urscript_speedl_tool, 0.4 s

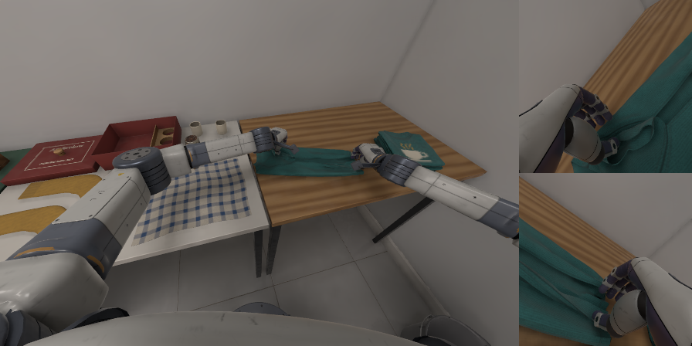R 384 485 497, 3 92 40, 8 -40 91, 27, tips 15 26 124, 21 68 125, 4 68 125, -13 68 122, -27 70 109. L 90 480 574, 15 94 30, -41 34 -85, 27, tips 15 -26 124, 21 -68 126, 4 -68 126, -12 -68 122, -28 -70 110. Base. Head 4 48. Camera 515, 0 74 67, 100 0 0

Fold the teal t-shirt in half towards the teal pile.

speedl(in_tool([0.004, 0.052, -0.038, 0.19, 0.02, -0.07]), a=5) # right
rq_move(178) # right
set_thumb([0.000, 0.000, 0.000]) # right
set_index([0.000, 0.003, 0.000]) # right
set_middle([0.000, 0.002, 0.000]) # right
set_ring([0.000, 0.002, 0.000]) # right
set_little([0.000, 0.000, 0.000]) # right
speedl(in_tool([-0.021, -0.051, -0.031, -0.17, 0.06, 0.19]), a=5) # left
rq_move(178) # left
set_thumb([0.000, 0.000, 0.000]) # left
set_index([0.000, -0.002, 0.000]) # left
set_middle([0.000, -0.002, 0.000]) # left
set_ring([0.000, -0.002, 0.000]) # left
set_little([0.000, -0.005, 0.000]) # left
set_base([0.000, 0.000, 0.000])
set_head([0.00, 0.00])
